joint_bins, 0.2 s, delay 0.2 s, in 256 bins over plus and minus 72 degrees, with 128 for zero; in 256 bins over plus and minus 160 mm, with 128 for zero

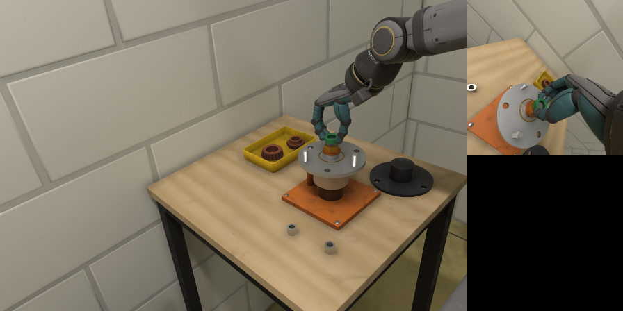R joints -125 20 -127 125 28 32 -17, 446 42 149, 0 0 -100, 100 -1 0, 19, tips 12 24 104, 20 55 105, 5 56 105. Torso joints 447. Base. Camera 67 562 504, 69 -52 -51, -65 -75 -12

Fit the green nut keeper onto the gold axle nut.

128 128 128 128 128 127 128 14 127 127 128 128 128 128 129 127 128 128 128 128 128
